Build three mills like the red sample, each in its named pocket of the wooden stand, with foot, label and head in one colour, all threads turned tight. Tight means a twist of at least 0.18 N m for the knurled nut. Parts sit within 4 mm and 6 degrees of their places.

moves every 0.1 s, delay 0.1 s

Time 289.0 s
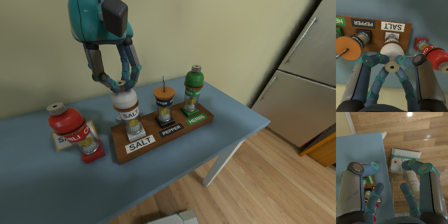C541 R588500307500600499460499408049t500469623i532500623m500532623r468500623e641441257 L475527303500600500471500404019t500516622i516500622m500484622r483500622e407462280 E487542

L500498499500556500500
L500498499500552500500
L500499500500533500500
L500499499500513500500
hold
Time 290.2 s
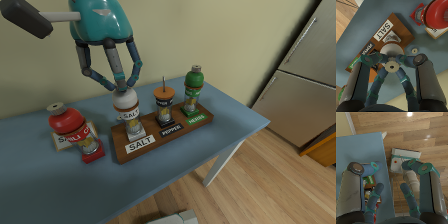C541 R588500307500600500460499408049t500469623i532500623m500532623r468500623e641441257 L475526303500600500413500450024t500518622i518500623m500481623r481500623e407462280 E487542

L500499499500446500500t500502500m500498500e501496500
L500499499500444500500
L500498499500444500500t500501500i502500500m500498500r499500500
L500498499500444500500t500502501i502500500m500498500r498500500
L500498500500444500500i502500500m500498500
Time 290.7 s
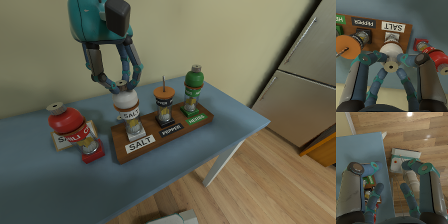C541 R588500307500600499460499408049t500469623i532500623m500532623r468500623e641441257 L475526303500600500495500400029t500521622i521500623m500479623r479500623e407461280 E487542

L500499500500444500500t500502501m500498500
L501499499500444500500i501500500
L501499499500444500500r499500500
L500499499500444500500t500501500
L500499499500444500500
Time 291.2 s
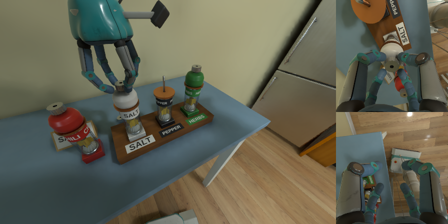C541 R588499307500600500460499408049t500469623i532500623m500532623r468500623e641441257 L475527303500600500583500445033t500523623i523500623m500476623r477500623e407461280 E487542

L500498499500444500500
L500498499500444500500i501500500e501495500
L500499500500444500500
L500499499500444500500
L500499499500444500500
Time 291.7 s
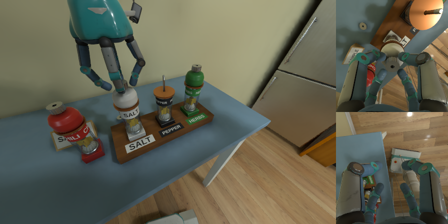C541 R588499307500600499460499408049t500469623i532500623m500532623r468500623e641441257 L475526303500600500590500544034t500524623i524500623m500476623r476500623e407459280 E487542

L500499499500444500500
L500498500500444500500
L500498500500444500500
L500499499500443500500
L500499499500444500500
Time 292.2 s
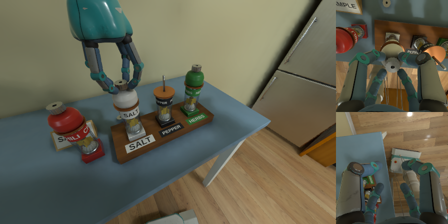C541 R588499307500600500460499408049t500469623i532500623m500532623r468500623e641441257 L475526303500600500518500598034t500524623i524500623m500476623r476500623e407459280 E487542

L500498499500444500500
L501499499500444500500
L501499499499444500500e501495500
L500499500499444500500
L500499500500444500500
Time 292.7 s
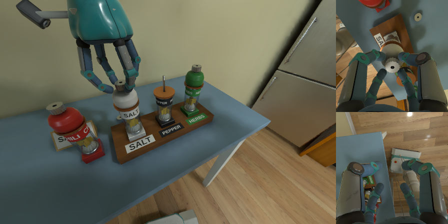C541 R588499307500600500460499408049t500469623i532500623m500532623r468500623e641441257 L475526303500600500424500566034t500524623i524500623m500476623r476500623e408458280 E487542

L500499499500448500500
L500498499500467500500
L500498499500487500500
hold
hold
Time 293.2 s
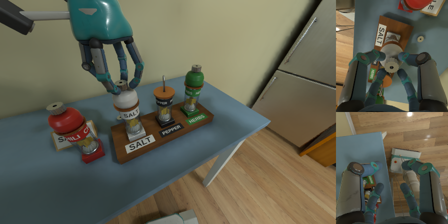C541 R588499307500600499460499408049t500469623i532500623m500532623r468500623e641441257 L475526303500600500400500500034t500524623i524500623m500476623r476500623e408457280 E487542

L500499499500501500500t500496500i497500500m500504500r503500500
Lt500495500i491500500m500505500r504500500
Lt500495500i496500500m500505500
L500499500500504500500t500495500i495500500m500505500r504500500
L500499500500522500500t500495500i496500500m500505500r504500500
L500499499500543500500m500501499r504500500
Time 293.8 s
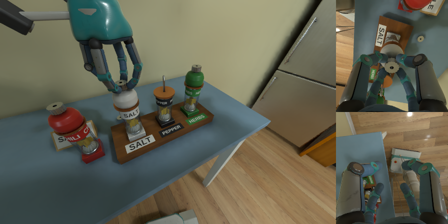C541 R588499307500600499460499408049t500469623i532500623m500532623r468500623e641441257 L475526303500600500400500503024t500518623i519500623m500481624r480500623e408457280 E487542

L500499499500553500500t500499500i499500500m500503499r501500500
L500499499500555500500t500492495i488500494m500514493r511500495
L500499499501555500500t500485492i480500488m500523488r520500489
L500499499501555500500t500485491i480500488m500523487r520500488
L500498499500555500500t500486493i482500490m500521489r519500490
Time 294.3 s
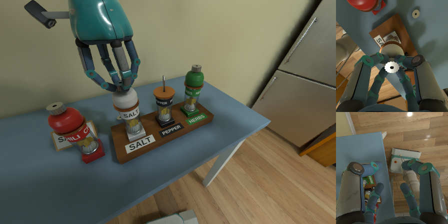C541 R588499307500600499460499408049t500469623i532500623m500532623r468500623e641441257 L475526303500600500441500581020t500516623i516500623m500483623r483500623e408458280 E487542

L501498499500555500500
L501498499500556500500t500486492i481500489m500521488r519500489
L500498499500556500500
L500499499500555500500
L500499499501555500500
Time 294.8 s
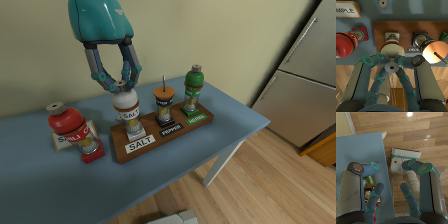C541 R588499307500600499460499408049t500469623i532500623m500532623r468500623e641441257 L475527303500600499538501592019t500515623i516500622m500483623r483500622e408460280 E487542

L500498499501555500500
L499498499500555500500t500485492i480500489m500522488r520500489
L500499500500555500500
L500499500500555500500
L500498499500556500500
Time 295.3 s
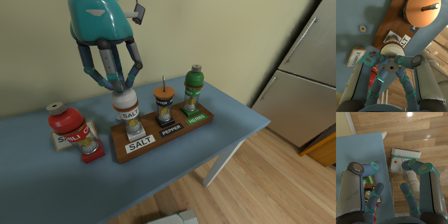C541 R588499307500600499460499408049t500469623i532500623m500532623r468500623e641441257 L475527303500600500597500526019t500515623i516500622m500483623r483500622e407461280 E487542

L500498499500554500500
L500499499500546500500
L500499499500537500500e501496500
L500498499500533500500
L500498500500532500500
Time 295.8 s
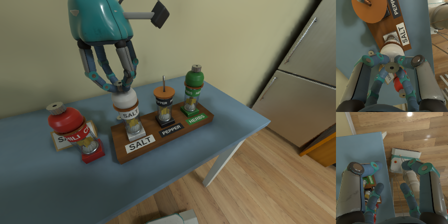C541 R588499307500600499460499408049t500469623i532500623m500532623r468500623e641441257 L475527303500600500575500433019t500515623i516500622m500483623r483500622e407461280 E487542

L500498500500532500500
L500499499500532500500
L500499499500532500500
L500498499500531500500
L500498499500523500500
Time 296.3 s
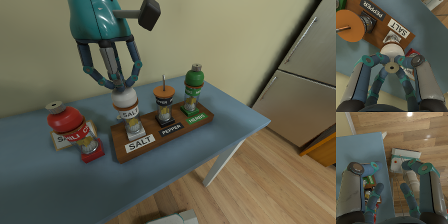C541 R588499307500600500460499408049t500469623i532500623m500532623r468500623e641441257 L475526303500600500525500403019t500515623i516500622m500483623r483500622e407460280 E487542

L500499499500492500500
hold
L500499499500494500500
hold
hold
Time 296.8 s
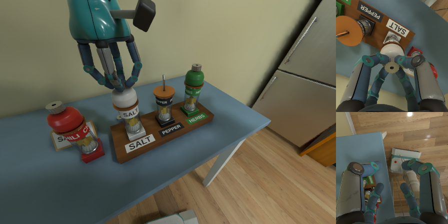C541 R588499307500600500460499408049t500469623i532500623m500532623r468500623e641441257 L475526303500600500520500402019t500515623i516500622m500483623r483500622e407461280 E487542

L500499500500509500500
L500499500500519500500
L500499499500523500500
L500499499500524500500
L500499499500524500500
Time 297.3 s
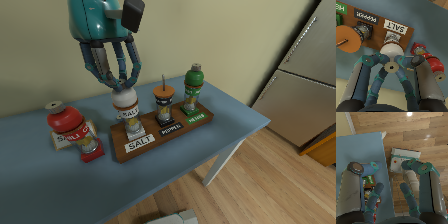C541 R588499307500600499460499408049t500469623i532500623m500532623r468500623e641441257 L475526303500600500498500400019t500515623i516500622m500483623r483500622e407461280 E487542

L500499499500522500500
L500498499500514500500
hold
L499499500
Lt500487493i482500490m499522488r520500489
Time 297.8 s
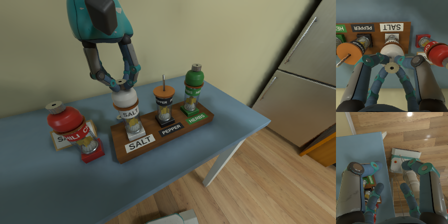C541 R588499307500600499460499408049t500469623i532500623m500532623r468500623e641441257 L476526303501600500469500405019t500515622i515500622m500482623r482500622e407461280 E487542

hold
hold
L500499499500512500500
L500499499501523500500
L500499500501527500500
L500499500500525500500i484499491m499522488r520499489
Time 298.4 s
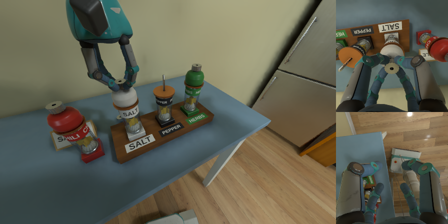C541 R588499307500600500460499408049t500469623i532500623m500532623r468500623e641441257 L475526303501600500459500409019t500514622i515500622m500482623r482500622e407461280 E487542

L500499499500516500500
Lt500488494i483499491m499522488r520499489
Li483499490m499523487r520499489
Lt500488493i483499490m499523487r520499489
Lt500491495i487499493m499518491r515499492
Lt500497499i495500498m500506498r505500498
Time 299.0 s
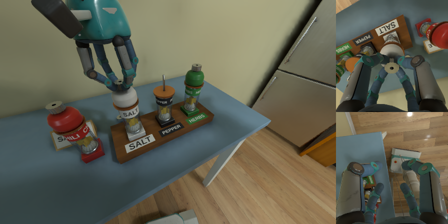C541 R588499307500600499460499408049t500469623i532500623m500532623r468500623e641441257 L475526303501600500436501424019t500515622i516500622m500482623r483500622e407461280 E487542

Lt500501500i501500500m500499500r499500500
Lt500502500i502500500m500498500r498500500
Lt500503500i503500500m500497500r497500500
Lt500504500i503500500m500496500r496500500
L500497500t500513500i512500500m500489500r488500501
L500491500500499500500t500520500i521500500m500482500r480500501
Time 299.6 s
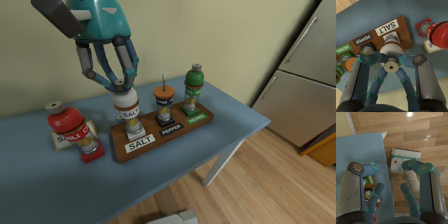C541 R588499307500600499460499408049t500469623i532500623m500532623r468500623e641441257 L475526303501600500435501424025t500518623i519500623m500480624r480500622e407461280 E487542

L500483499500497500500t500518500m500483499
L495475497500493500500
L488471495500488500500
L475476490500484500500t500502500i502500500
L465486486500481500500m500499500
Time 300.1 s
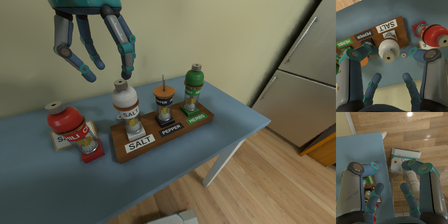C541 R588499307500600499460499408049t500469623i532500623m500532623r468500623e641441257 L473517303500600500443501418065t500539623i540500623m500461623r461500623e404456278 E487542

L459496485499481500500
L458502485499481500500e463497476
L459506484500481501500e464498474
L459508484500481501500e466498472
L459509484500481500500
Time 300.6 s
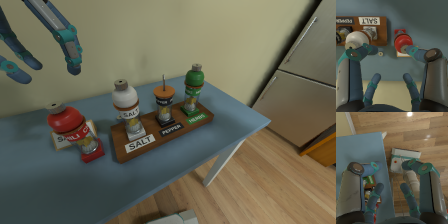C541 R588499307500600499460499408049t500469623i532500623m500532623r468500623e641441257 L452515295500600500475500403067t500540623i540500623m500460623r460500623e385453266 E487542

L460509483500481500500
L461510480500482500500
L462510479500482500500
L463510477499481500500
L464510476499481501500
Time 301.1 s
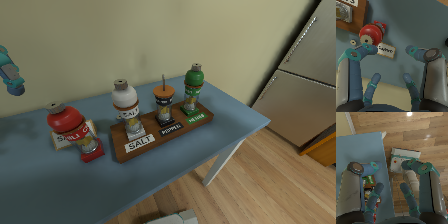C541 R588499307500600499460499408049t500469623i532500623m500532623r468500623e641441257 L430521286501600501510501401067t500540623i540500623m500460623r460500623e369454248 E487542

L465510475500482501500
L466510473500482500500
L467510471500481500500
L468509470500481500500
L470509468500481500500
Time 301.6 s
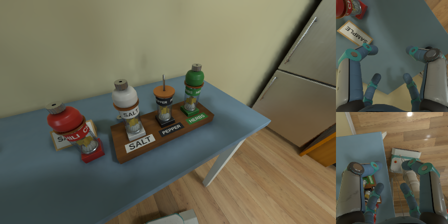C541 R588499307500600499460499408049t500469623i532500623m500532623r468500623e641441257 L411527272500600500544500410067t500540623i540500623m500460623r460500623e359453225 E487542

L471510467500481501500
L472512467500481501500
L473514468500482500500
L474517469500482500500
L475521471500481500500
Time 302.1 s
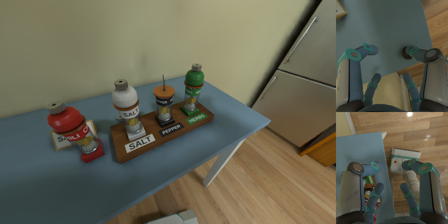C541 R588499307500600499460499408049t500469623i532500623m500532623r468500623e641441257 L396534255500600500573500431067t500540623i540500623m500460623r460500623e357449201 E487542

L478527474500481500500
L481531478500482500500
L486534484500482500500
L491535489500484500500
L496528494500488500500
